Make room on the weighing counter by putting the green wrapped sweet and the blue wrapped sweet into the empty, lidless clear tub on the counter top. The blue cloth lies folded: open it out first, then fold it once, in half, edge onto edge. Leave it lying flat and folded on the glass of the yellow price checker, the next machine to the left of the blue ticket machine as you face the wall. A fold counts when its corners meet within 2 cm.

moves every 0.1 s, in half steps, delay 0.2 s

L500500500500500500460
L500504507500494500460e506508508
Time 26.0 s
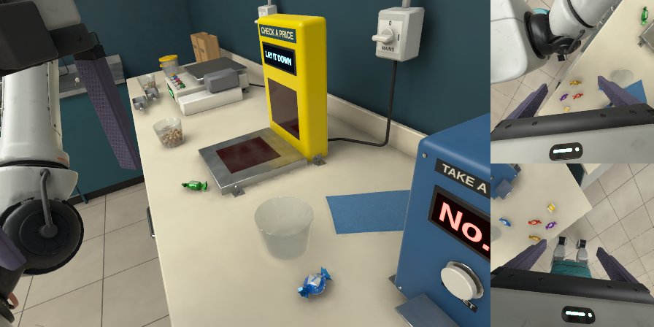C532 R480533236500600500461500408128e416486201 L456537304500600500539500592128e424496367

L500510517500486500460e514518520
L498518536500472500500e506532533
L498526553500458500500e488542538
L498530563500448500460e474548540
L496532564500444500461e470550538
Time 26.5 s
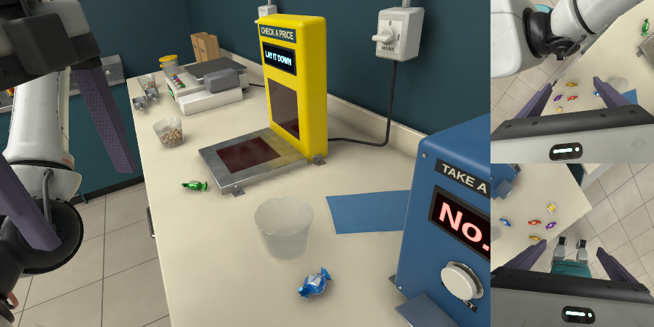C532 R480534236500600500461500408128e416486201 L456540310500600500524500597094e426500371

L498532563502444499500e467550533
L498532563503444500500e466548529
L498532563501442502500e462546522
L498532563501444502500e453544516
L498532563502444499500e440536505
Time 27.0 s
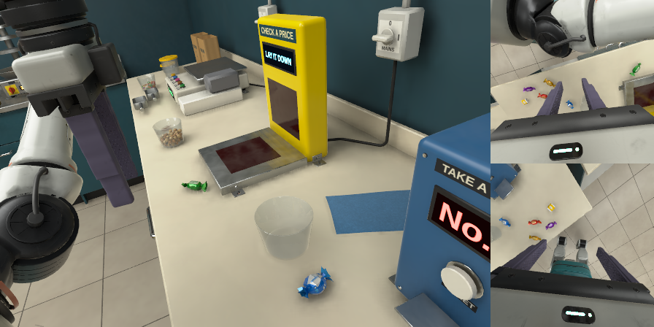C532 R480533236500600500461500408128e416486201 L455549327500600499471501596049e418515381

L498530563503444498500e436528496
L496532564504442499500e437524490
L497532566503442500500e440524488
L497532568504444499500e445520485
L498532570506444501500e450516484
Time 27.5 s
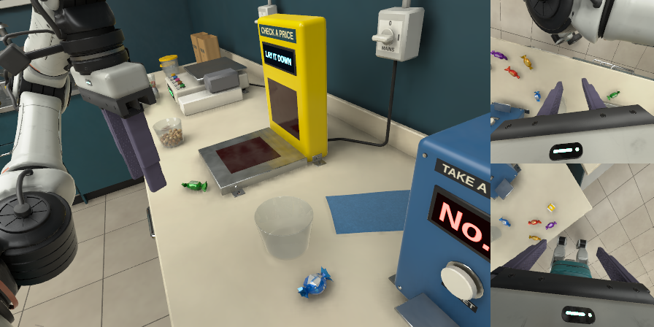C532 R480533236500600500461500408128e416486201 L455559346500600500422500562049e399527382

L498534570506444501500e463520489
L498534570508444501500e470518492
L496532571508444501500e478516493
L497530568508442501500e484520499
L497532568508442501500e492524503
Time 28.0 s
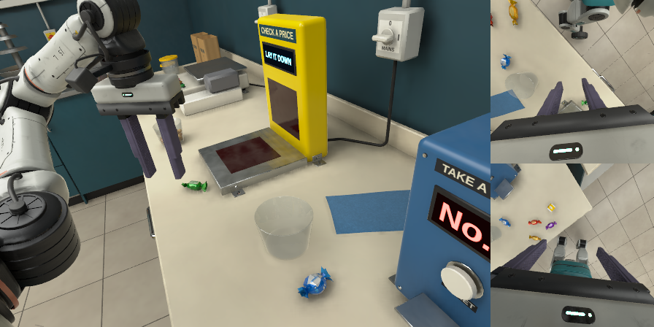C532 R480533236500600500461500408128e416486201 L454568363497600503402497518049e391532380

L497532568511444502500e494518502
L494530565512444504500e497512502
L495528562510444503500e501506502
L498530563510444503500e501502502
L496530564510444503500e503498500
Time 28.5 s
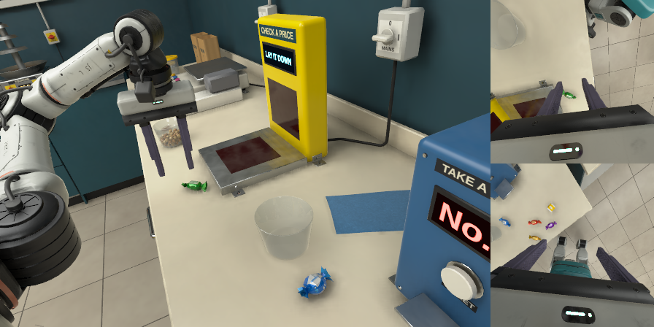C532 R480533236500600500461500408128e416486201 L453578383491599508409495459049e388537381

L495530562510446503500
L495530562511446505500
L496530564511446505500
L496532564510446503500
L496528554508456501500
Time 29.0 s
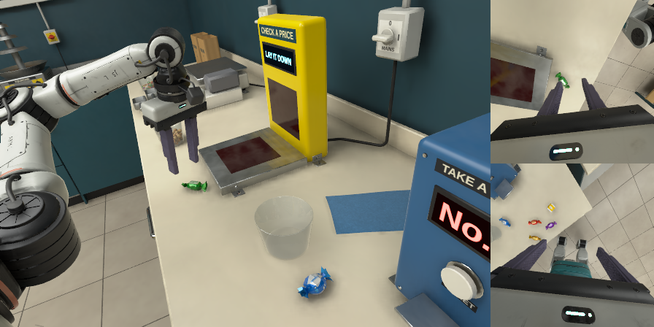C532 R480533236500600500461500408128e416486201 L451586400482598509442497418049e391535381

L498518538506470501500
L499508520504484499500
hold
L500500500
hold
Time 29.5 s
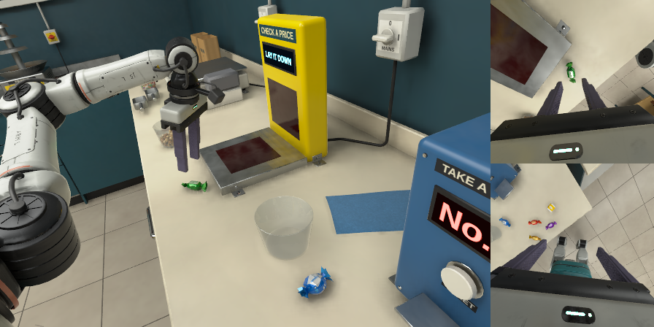C532 R480533236500600500461500408128e416486201 L451591409479597508465500406049e393534382

hold
L500510500
L500524500
L500540503e498518504
L501556504e499524506
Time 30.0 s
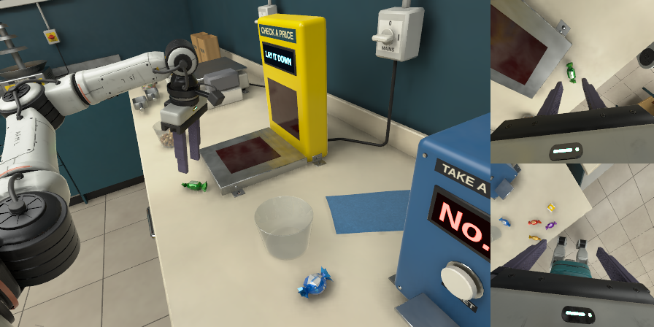C532 R480533236500600500461500408128e416486201 L451593409479598508465500406049e393535382

L500558503e498522504
L498548501500500500481e500516503
L500536500e500512503
L500530500
L500522500
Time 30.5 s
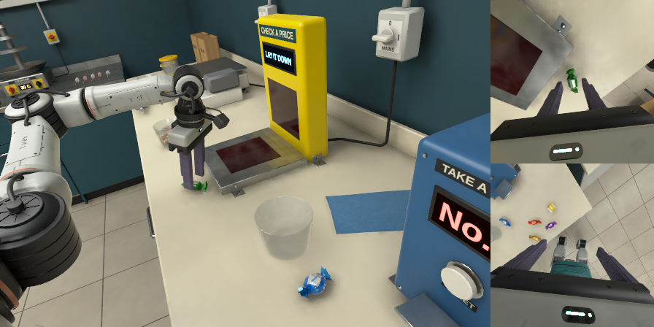C532 R480533236500600500461500408128e416486201 L450607410479597508465500406039e392540383

hold
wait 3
L500500500500500500495
hold
hold
hold
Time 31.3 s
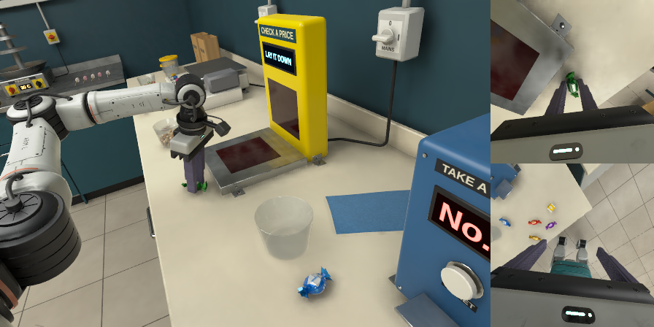C532 R480533236500600500461500408128e416486201 L450609410479597508465500406030e392541383

hold
L500500500500500500495
hold
hold
hold
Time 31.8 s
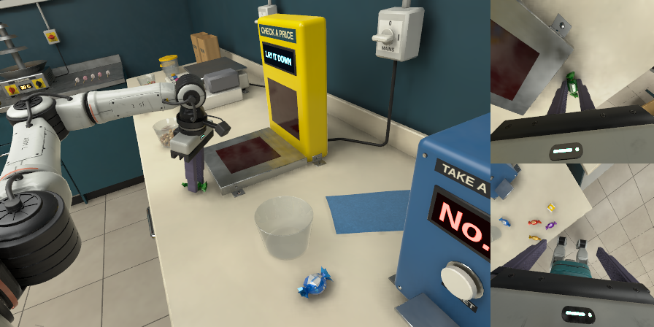C532 R480533236500600500461500408128e416486201 L450609410479597508465500406023e392541383

L500500500500500500495
L500496500
L500484500
L502466499
L509440491500496500500
L521426478499494498500e517480503
L541434457499488496500e525484507
L559450437500482493500e537482511
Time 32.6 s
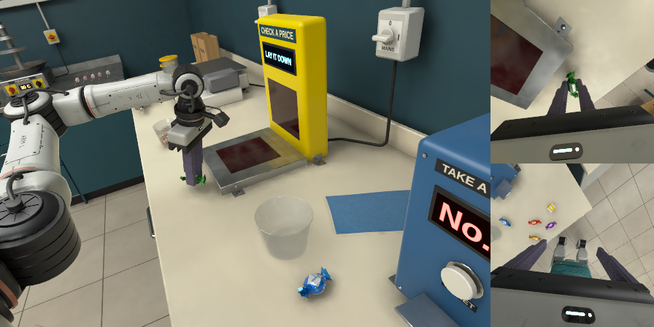C532 R480533236500600500461500408128e416486201 L452599408480598508466501406023e394537383

L572472425500480493500e545464508
L578488419499478491500e547468508
L578494416498476490500
L578494416498476490500
L579492418498476490500
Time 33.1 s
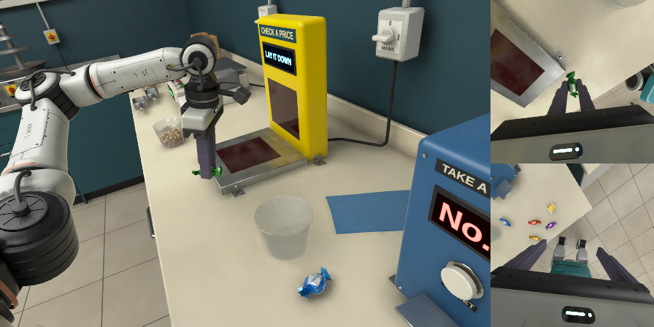C532 R480533236500600500461500408128e416486201 L467590392484599506481503402023e403531385

L581492417498476490500e566486507
L579494418498476490500e569480501
L578494419498476490500
L575492423498476490500
L568494430498480490500
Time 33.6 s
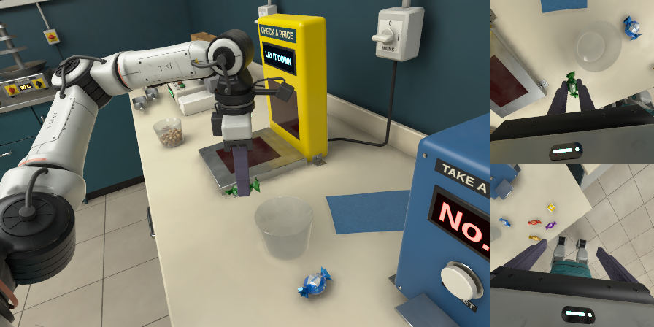C532 R480533236500600500461500408128e416486201 L491588367493600502506502400023e426527388

L549496448499486491500
L530496469499490496500
L514498488
L505500497
L502500499499500498500
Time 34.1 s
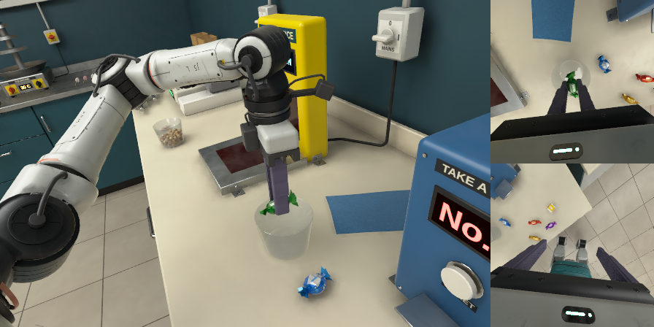C532 R480533236500600500461500408128e416486201 L504586353499600500521500402023e439530387

hold
hold
L501512502
L501526502
L503544500
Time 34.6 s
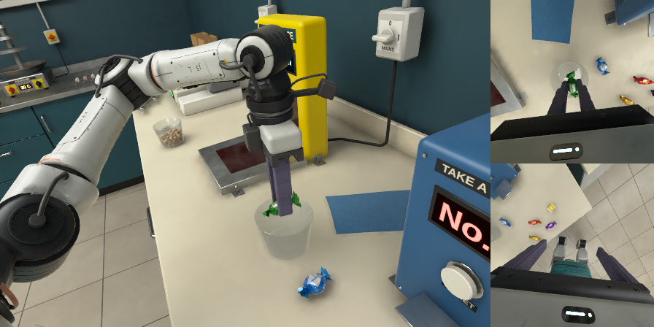C532 R480533236500600500461500408128e416486201 L505586352500600500521500402023e439531387

L506556501
L504552499
L503542500
L500536500502500499500
L500532500502500499512
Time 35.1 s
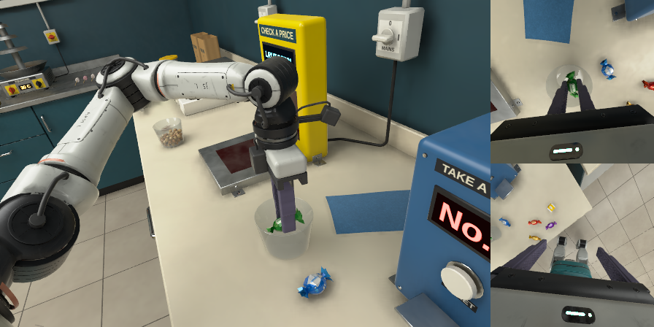C532 R480533236500600500461500408128e416486201 L506598353500600499521500402023e439531388

L500526500
L500522500
L500512500
L500504500
hold
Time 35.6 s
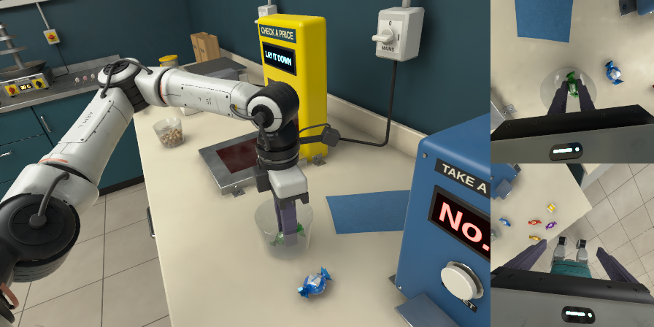C532 R480533236500600500461500408128e416486201 L506607353500600500521500402035e440532388

hold
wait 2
L500484500
L500464500
L500438500e498502501
L500418497500500500521e504506502
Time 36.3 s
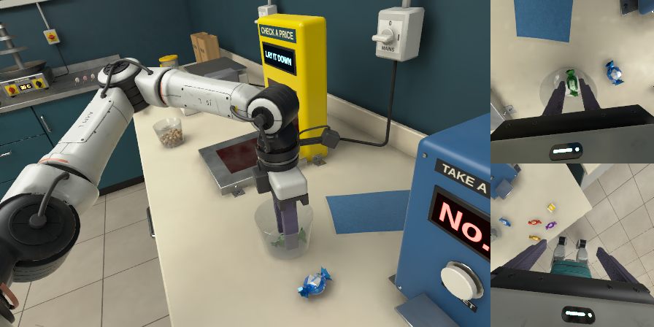C532 R480533236500600500461500408128e416486201 L506604353500600500521500402035e439531388

L505408489500496497500
L510412476502488496500e523488491
L519442450506474491500e533474484
L526476426509464484500e544472479
L530510418509462481500
